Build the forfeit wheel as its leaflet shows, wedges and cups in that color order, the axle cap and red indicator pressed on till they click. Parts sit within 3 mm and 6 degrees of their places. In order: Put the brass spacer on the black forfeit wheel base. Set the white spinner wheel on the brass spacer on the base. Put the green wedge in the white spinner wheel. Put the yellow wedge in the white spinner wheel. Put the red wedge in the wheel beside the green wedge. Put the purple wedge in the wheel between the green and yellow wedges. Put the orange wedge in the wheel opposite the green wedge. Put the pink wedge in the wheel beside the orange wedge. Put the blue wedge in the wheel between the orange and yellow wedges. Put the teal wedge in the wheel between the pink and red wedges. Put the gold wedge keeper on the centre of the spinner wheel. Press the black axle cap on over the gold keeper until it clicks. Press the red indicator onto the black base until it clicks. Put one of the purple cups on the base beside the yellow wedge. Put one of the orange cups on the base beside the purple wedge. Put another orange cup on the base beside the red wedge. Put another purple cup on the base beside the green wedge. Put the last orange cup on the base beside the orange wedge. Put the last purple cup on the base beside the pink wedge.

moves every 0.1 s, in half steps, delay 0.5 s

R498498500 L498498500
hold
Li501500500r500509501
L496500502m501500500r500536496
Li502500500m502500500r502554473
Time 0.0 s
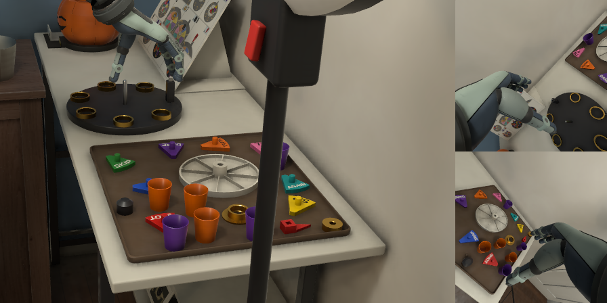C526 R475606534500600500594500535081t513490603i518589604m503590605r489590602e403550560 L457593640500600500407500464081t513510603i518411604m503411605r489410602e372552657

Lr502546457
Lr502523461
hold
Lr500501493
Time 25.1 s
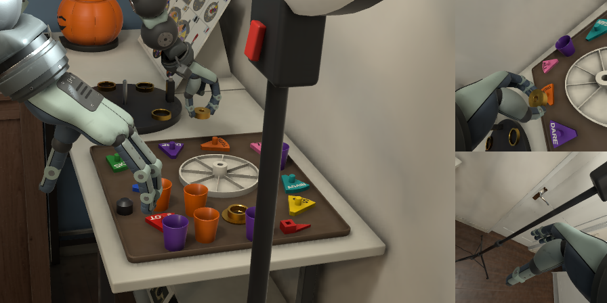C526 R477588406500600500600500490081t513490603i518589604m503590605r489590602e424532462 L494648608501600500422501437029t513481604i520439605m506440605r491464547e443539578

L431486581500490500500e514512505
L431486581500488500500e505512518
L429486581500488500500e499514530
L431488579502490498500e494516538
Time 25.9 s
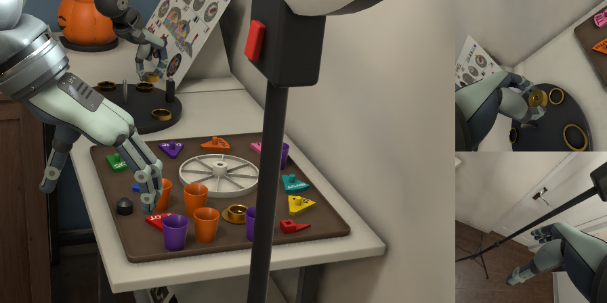C526 R477588406500600500600500490081t513490603i518589604m503590605r489590602e424532462 L465643643500600500433500426029t513481604i520439605m506440605r491464547e437540589

L498516500
L498504496
hold
hold
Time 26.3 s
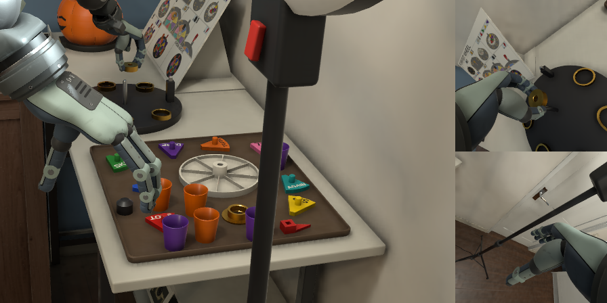C526 R477588407500600500600500490081t513490603i518589604m503590605r489590602e424532461 L453648657501600500437500423029t513481604i520439605m506440605r491464547e435545600

hold
hold
hold
L498496496
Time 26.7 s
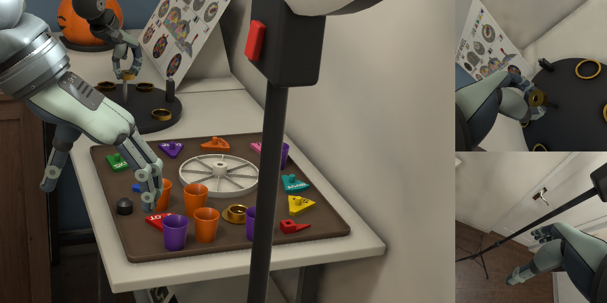C526 R477588406500600500600500490081t513490603i518589604m503590605r489590602e424532461 L453651657501600500437501422029t513481604i520439605m506440605r491464547e435547601

hold
hold
hold
L496500498
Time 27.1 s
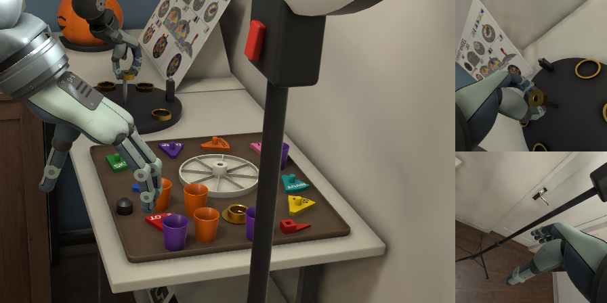C526 R477588406500600500600500490081t513490603i518589604m503590605r489590602e424532462 L453651657501600500437501422029t513481604i520439605m506440605r491464547e435547601

L494504498
L494508500
L494512500
L496518498
L498526498
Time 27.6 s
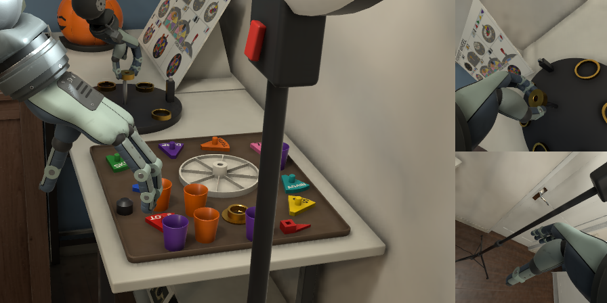C526 R477588406500600500600500490081t513490603i518589604m503590605r489590602e424532462 L453651657501600500437501422029t513481604i520439605m506440605r491464547e435547601

L498534498
L498542498
L498544498
L498540498
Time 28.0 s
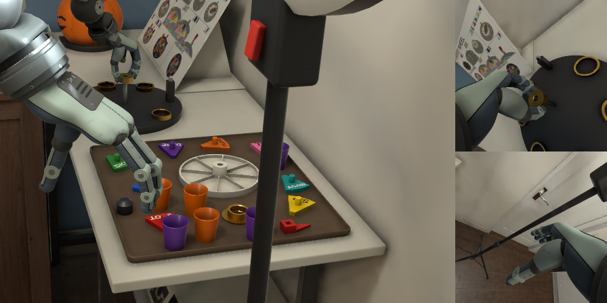C526 R477588406500600500600500490081t513490603i518589604m503590605r489590602e424532462 L453654657501600500437501422029t513481604i520439605m506440605r491464547e435549603

L498530498
L498518498
L498506498
hold
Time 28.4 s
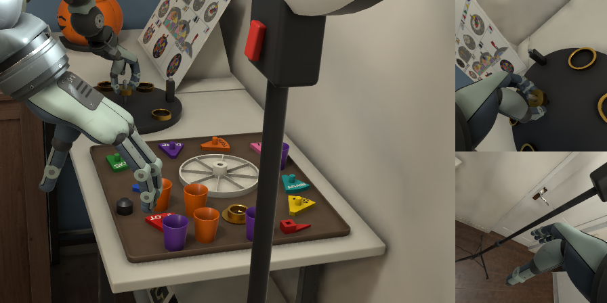C526 R477588406500600500600500490081t513490603i518589604m503590605r489590602e424532462 L453663657501600500437500422029t513481604i520439605m506440605r491464547e436555608

hold
hold
L498500498t501493499i500504499m500504499
Lt500499500i500500501m500501500
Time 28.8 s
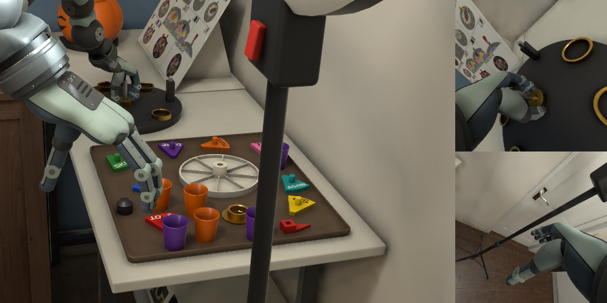C526 R477588406500600500600500490081t513490603i518589604m503590605r489590602e424532461 L453668657501600500437501423029t512481604i520439605m506440605r491464547e436558611

Lt500501500i500499500m500499500
Li500499500m500499500
Lt500501500i500498500m500499500
Li500498500m500498500
Lt500505500i500494500m500494500
Lt500506500i500492500m500493500r500501504
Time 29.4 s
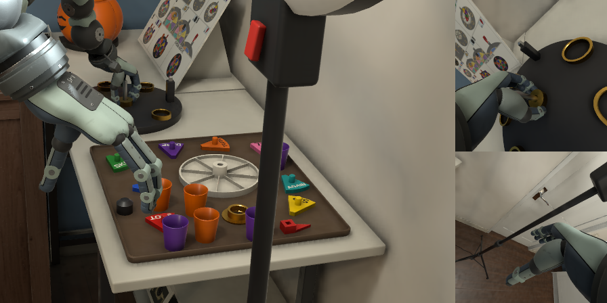C526 R477588406500600500600500490081t513490603i518589604m503590605r489590602e424532462 L453668657501600500437501422031t512482604i520439606m506440605r491464547e436558611

Lt501507500i500492500m500493500
Lt501504500m500495500r500501504
Lt500501500r500501505
Lt500499500
L498492500r500500504
